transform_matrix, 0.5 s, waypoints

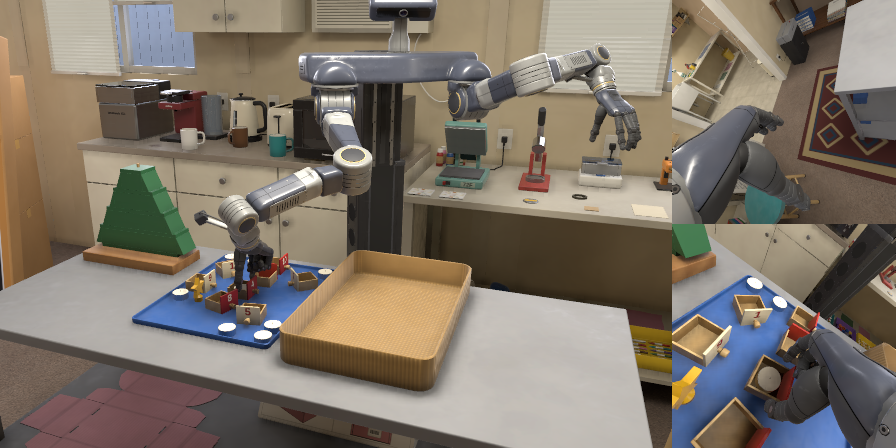R 309 -515 45, -8 -12 -99, -82 58 0, 39, tips 15 9 124, 15 84 125, 6 43 74, -10 41 65, -22 40 59. L 366 472 336, 0 0 -100, -100 0 0, 96, tips 15 12 123, 21 -106 124, 4 -106 125, -13 -107 122, -28 -104 102. Base. Camera 1630 -737 629, -90 31 -32, 32 95 0
right matrix: -0.569 -0.818 -0.083 0.309 -0.809 0.575 -0.118 -0.515 0.144 0.000 -0.990 0.045; gripper: 0.039; thumb: 0.015 0.009 0.124; index: 0.015 0.084 0.125; middle: 0.006 0.043 0.074; ring: -0.010 0.041 0.065; little: -0.022 0.040 0.059
left matrix: 0.000 -1.000 0.000 0.366 -1.000 0.000 0.001 0.472 -0.001 0.000 -1.000 0.336; gripper: 0.096; thumb: 0.015 0.012 0.123; index: 0.021 -0.106 0.124; middle: 0.004 -0.106 0.125; ring: -0.013 -0.107 0.122; little: -0.028 -0.104 0.102
base: 0.000 0.000 0.000

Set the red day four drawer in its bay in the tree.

right matrix: -0.553 -0.818 -0.159 0.315 -0.787 0.576 -0.220 -0.506 0.271 0.003 -0.962 0.029; middle: 0.006 0.043 0.073; ring: -0.010 0.040 0.066; little: -0.021 0.039 0.060
left matrix: 0.000 -1.000 -0.001 0.366 -1.000 0.000 0.001 0.472 -0.001 0.001 -1.000 0.336
base: 0.000 0.000 -0.001
